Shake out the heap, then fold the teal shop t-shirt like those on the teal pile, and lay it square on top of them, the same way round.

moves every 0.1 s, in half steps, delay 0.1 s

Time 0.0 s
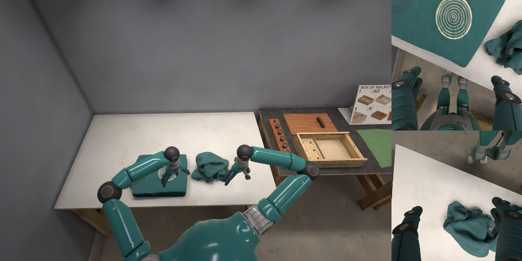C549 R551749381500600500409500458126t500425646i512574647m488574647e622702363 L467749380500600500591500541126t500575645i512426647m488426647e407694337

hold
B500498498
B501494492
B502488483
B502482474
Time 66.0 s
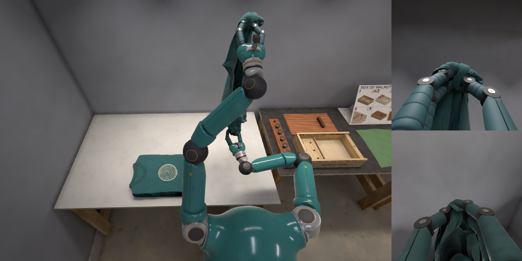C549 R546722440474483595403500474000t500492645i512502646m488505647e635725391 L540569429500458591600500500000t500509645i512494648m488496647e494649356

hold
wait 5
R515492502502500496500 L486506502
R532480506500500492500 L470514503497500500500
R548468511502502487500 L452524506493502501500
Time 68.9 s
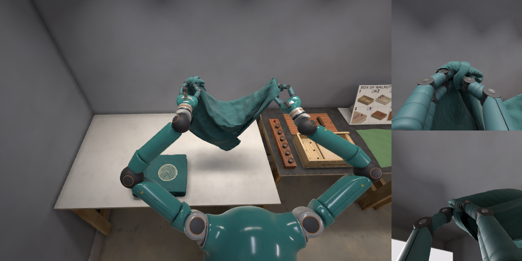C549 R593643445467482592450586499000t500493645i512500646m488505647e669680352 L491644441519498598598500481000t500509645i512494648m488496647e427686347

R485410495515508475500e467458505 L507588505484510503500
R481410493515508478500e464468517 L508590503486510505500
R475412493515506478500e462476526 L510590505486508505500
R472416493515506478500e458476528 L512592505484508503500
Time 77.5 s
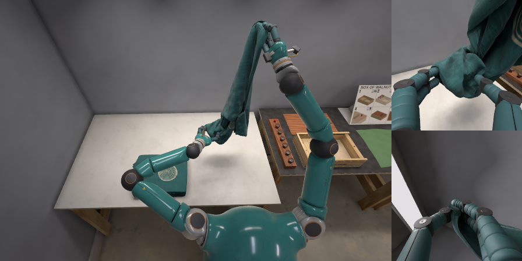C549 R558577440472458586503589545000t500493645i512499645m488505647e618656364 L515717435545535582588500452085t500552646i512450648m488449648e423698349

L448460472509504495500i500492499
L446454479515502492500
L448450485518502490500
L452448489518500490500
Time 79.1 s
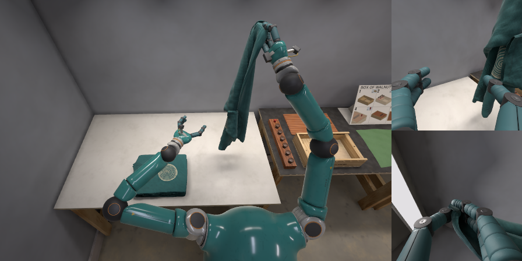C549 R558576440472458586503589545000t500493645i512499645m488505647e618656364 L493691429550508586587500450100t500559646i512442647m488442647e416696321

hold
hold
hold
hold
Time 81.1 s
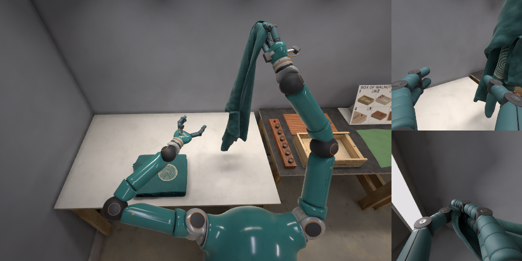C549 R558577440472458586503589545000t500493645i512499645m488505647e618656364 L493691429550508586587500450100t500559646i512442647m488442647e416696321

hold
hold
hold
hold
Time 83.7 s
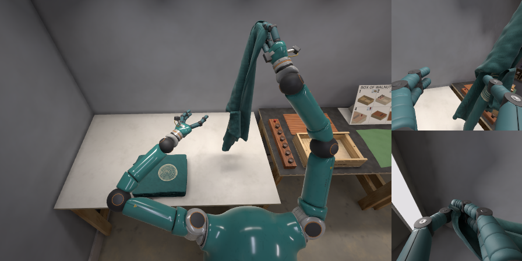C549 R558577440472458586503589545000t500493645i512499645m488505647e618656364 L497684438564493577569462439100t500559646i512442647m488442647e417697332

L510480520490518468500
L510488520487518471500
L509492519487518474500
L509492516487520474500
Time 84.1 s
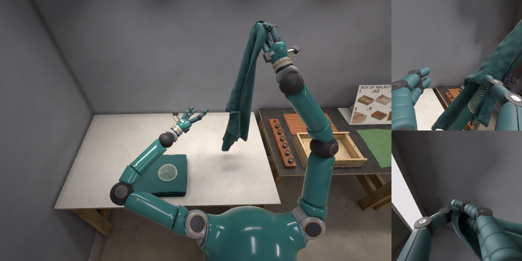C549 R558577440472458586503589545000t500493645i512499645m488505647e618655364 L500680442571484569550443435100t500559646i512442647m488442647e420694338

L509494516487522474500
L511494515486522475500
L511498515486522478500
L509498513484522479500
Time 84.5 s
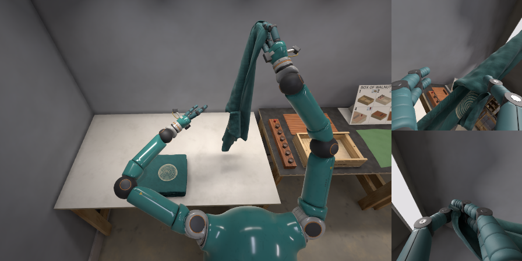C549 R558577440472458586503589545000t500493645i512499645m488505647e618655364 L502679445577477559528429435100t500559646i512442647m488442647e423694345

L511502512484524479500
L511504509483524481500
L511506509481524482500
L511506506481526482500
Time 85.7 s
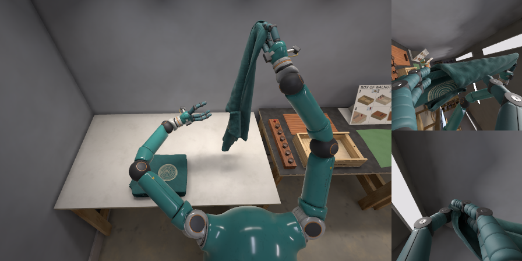C549 R558577440472458586503589545000t500493645i512499645m488505647e618656364 L510685447592468522473407475100t500559646i512442647m488442647e434695363

L509520495480524499500
L507516496483520499500
L504512496487516498500
L503510497490510498500
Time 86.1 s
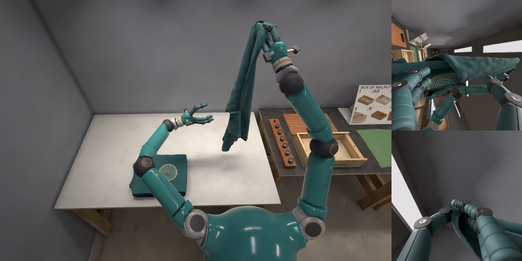C549 R558577440472458586503589545000t500493645i512499645m488505647e618656364 L512689446594469511470405493100t500559646i512442647m488442647e438696368

L501506499494506500500
hold
hold
L509498498500502494500t500494500i500503500m500503500
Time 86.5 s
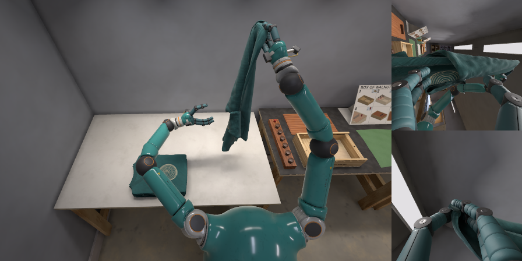C549 R558576440472458586503589545000t500493645i512499645m488505647e618656364 L512690445595469509469405498100t500559646i512442647m488442647e439696368

L520498493501506486500t500486500i500511500m500511500
L534498490501510477500i500511500
L543498488500512470500t500492500i500511500m500511500
L547498487500514467500t500497500i500511500m500511500
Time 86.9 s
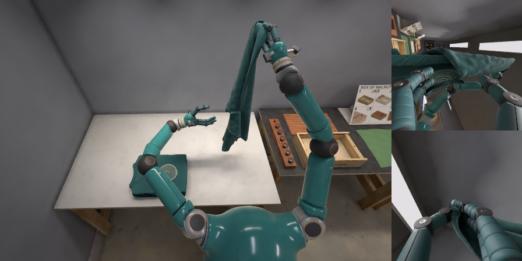C549 R558577440472458586503589545000t500493645i512499645m488505647e618656364 L517689444591458504458409499078t500547646i512452647m488452647e441701373

L548498484500514467500t500498500i500505500m500504500e532530536
L549496486500514467500t500495500i500505500m500504500e536530534
L547496487500514467500t500503500i500501500m500501500e541534536
L534496490498510474500t500494500i500509499m500509499e533526527
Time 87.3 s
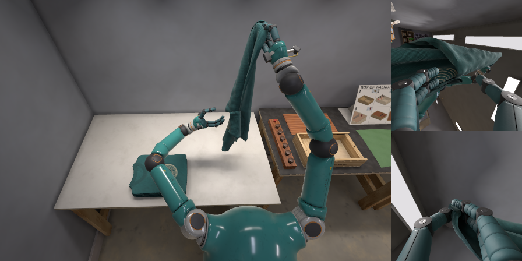C549 R558576440472458586503589545000t500493645i512499645m488505647e618656364 L527688440577437495437422505068t500543646i512459647m488459647e449707380

L522502494499506484500t500497500i500503500m500503500
Lt500496500i500501500
Lt500493499i500506499m500506499
L500498500500500500500t500498500i500499500m500499500
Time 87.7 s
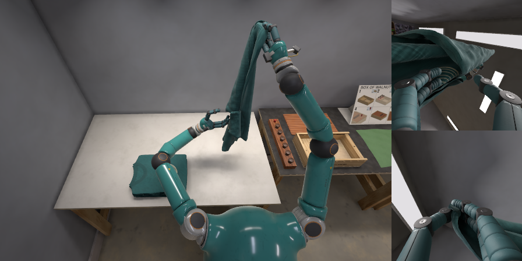C549 R558577440472458586503589545000t500493645i512499645m488505647e618656364 L531688439570429492430429508061t500541646i512463647m488463647e452710382

hold
hold
hold
hold
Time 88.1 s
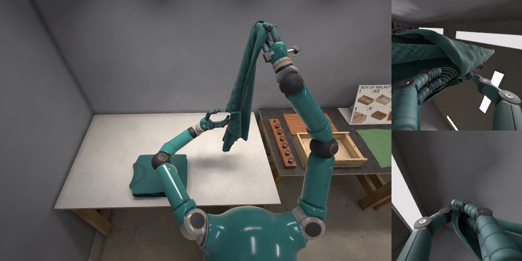C549 R558577440472458586503589545000t500493645i512499645m488505647e618656364 L531688439570429492430429508059t500539646i512463647m488462647e452710382

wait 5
L504494499
L510486496
L519476494
L523470493
L524466494500502500500
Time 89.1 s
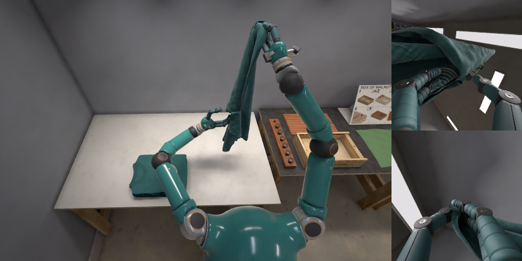C549 R558576440472458586503589545000t500493645i512499645m488505647e618656364 L534684438570429492430429508059t500539646i512463647m488462647e453708382

L524468494
L520476495
L513484496
L504492499
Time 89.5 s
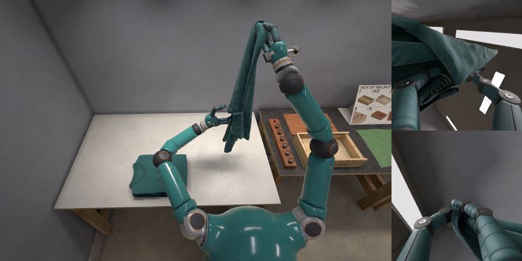C549 R558577440472458586503589545000t500493645i512499645m488505647e618656364 L539678437570429491430429508059t500539646i512463647m488462647e454705383

hold
hold
hold
hold
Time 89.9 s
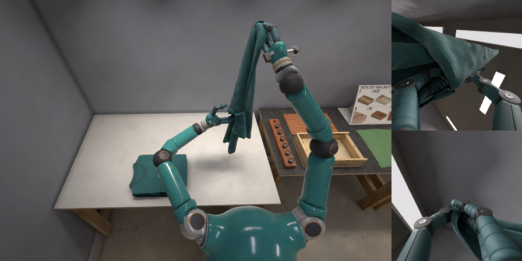C549 R558577440472458586503589545000t500493645i512499645m488505647e618656364 L539677437570429491430429508059t500539646i512463647m488462647e454705383

hold
hold
hold
hold
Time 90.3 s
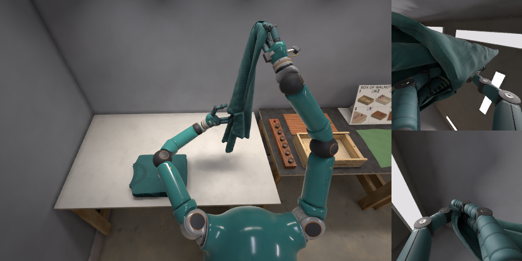C549 R558577440472458586503589545000t500493645i512499645m488505647e618656364 L539677437570429491430429508059t500539646i512463647m488462647e454705383

hold
hold
hold
hold
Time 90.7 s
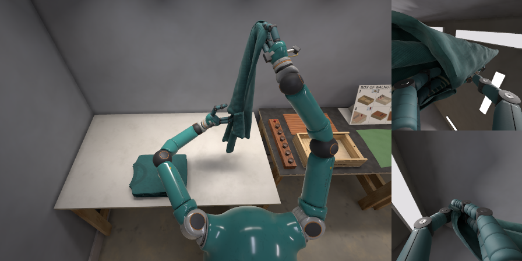C549 R558577440472458586503589545000t500493645i512499645m488505647e618656364 L539678437570429491430429508059t500539646i512463647m488462647e454705383

hold
hold
hold
hold
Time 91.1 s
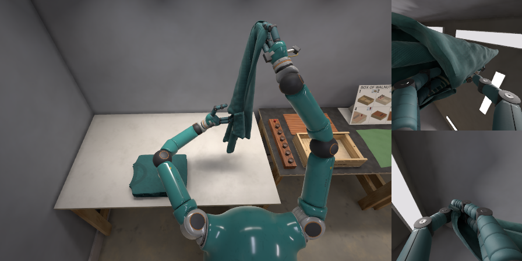C549 R558577440472458586503589545000t500493645i512499645m488505647e618656364 L539678437570429491430429508059t500539646i512463647m488462647e454705383

hold
hold
hold
L499502501t500495500i500505500m500505500
L498504504
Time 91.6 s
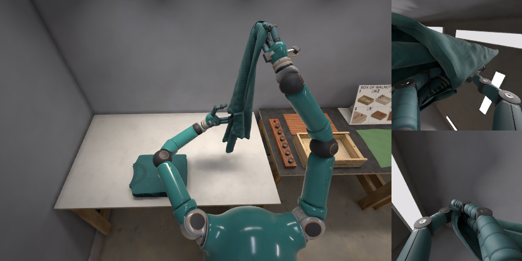C549 R558576440472458586503589545000t500493645i512499645m488505647e618656364 L539678437570429491430429508058t500538646i512463647m488463647e454705383

L500506508t500495500i500505500m500505500
L500506508t500494500i500505500m500505500
L500506506t500495500i500505500m500505500
L501504504t500494500i500505500m500505500
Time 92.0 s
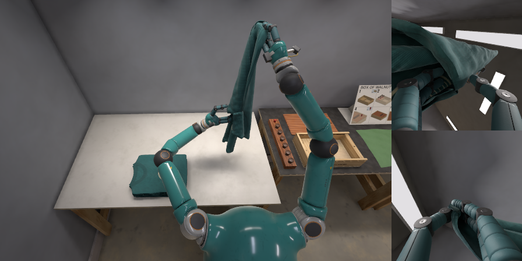C549 R558577440472458586503589545000t500493645i512499645m488505647e618656364 L538679439570429491430429508045t500531646i512469647m488469647e455706384

Lt500494500i500505500m500506500
L500500500t500494500i500505500m500506500
Lt500494500i500505500m500506500
Lt500494500i500505500m500506500
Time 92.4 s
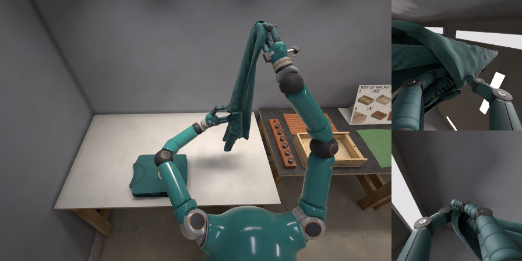C549 R558577440472458586503589545000t500493645i512499645m488505647e618656364 L539679439570429491430429508032t500524646i512475647m488476647e456707384

Lt500494500i500505500m500506500
Lt500494500i500505500m500506500
Lt500494500i500505500m500506500
Lt500494500i500505500m500506500
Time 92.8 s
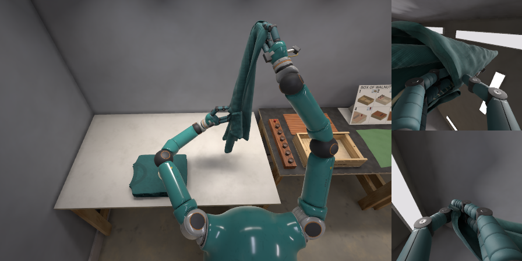C549 R558577440472458586503589545000t500493645i512499645m488505647e618656364 L539679439570429491430429508018t500517646i512481647m488482647e455707384

Lt500494500i500505500m500506500
Lt500494500i500505500m500506500
Lt500494500i500505500m500506500
Lt500494500i500505500m500506500
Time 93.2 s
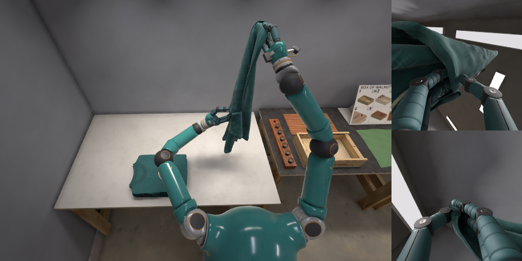C549 R558577440472458586503589545000t500493645i512499645m488505647e618656364 L539679439570429491430429508005t500510646i512486647m488489647e455706384

Lt500494500i500505500m500506500
Lt500494500i500505500m500506500
Lt500494499i500506500m500507499
Lt500497499i500506500m500508499
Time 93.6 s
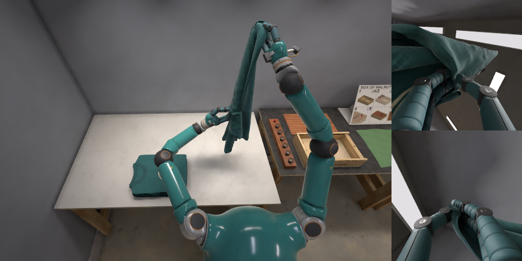C549 R558577440472458586503589545000t500493645i512499645m488505647e618656364 L539679439570429491430429508000t500506647i512490648m488492649e455706384

Li500507499m500505498
Li500508499
Lt500487494i500509496m500511495
Lt500475486i500518491m500521490
Lt500465476i500526484m500529483
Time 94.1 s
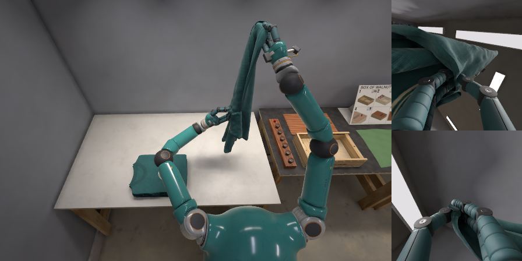C549 R558577440472458586503589545000t500493645i512499645m488505647e618656364 L539679439570429491430429508000t500507647i512494648m488494648e455706384

Lt500464475i500527483m500530482
Li500526484
hold
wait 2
R506500500506502497500 L494496500494498500500
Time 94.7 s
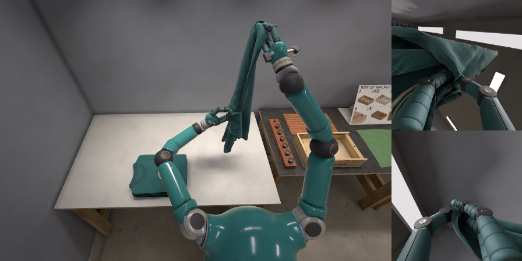C549 R558577440472458586503589545000t500493645i512499645m488505647e618656364 L539679439570429491430429508000t500505646i512495647m488494648e455706384

R514500501510502493500 L486492499490494501500
R524502503515504489500 L479488500487490501500
R530504503520504487500 L473482500482486500500
R534508505523506484500 L469478498480484502500
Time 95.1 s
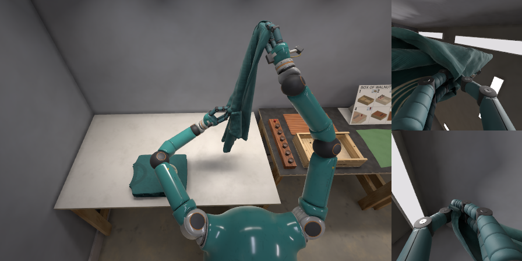C549 R562577440471451582511583554000t500493645i512499645m488505647e625658366 L534677440571429503429430511000t500505646i512495647m488494648e448704379

R537508505525506483500 L466476498480484502500e453472459
R539510505525506483500 L465474500480482505500t500466476
R539510505524506481500 L465472500480482505500
R538512503522506480500 L465468500481482506500
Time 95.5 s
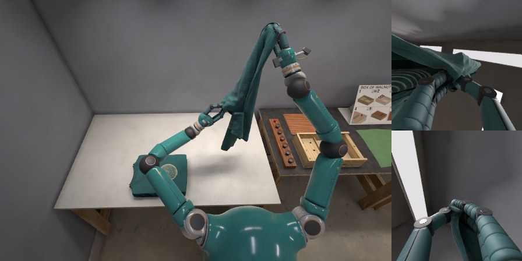C549 R570579441467441574524570567000t500493645i512498645m488505647e635664368 L527671440571433523430430512000t500505646i512495647m488494648e438699369

R538514503522508480500 L467466500484482506500
R538516503522508480500 L467464500484480506500
R537516505521508478500 L469464498483482508500
R535516503520508477500 L469460498484482509500
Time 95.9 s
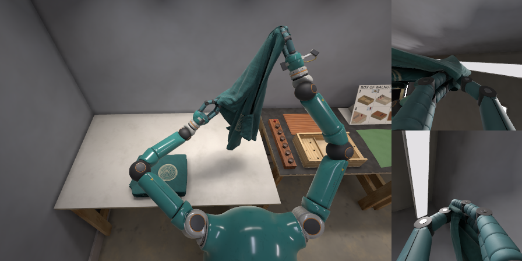C549 R578583441461436566538554575000t500493645i512498645m488505647e644669368 L520664441569441541432428511000t500505646i512495647m488494648e431694359

R535518503518508475500 L467460500485482508500
R535518503515508475500 L469460501485484508500
R534520505514508477500 L472460501485486508500
R532518503515510475500 L473456500487486506500
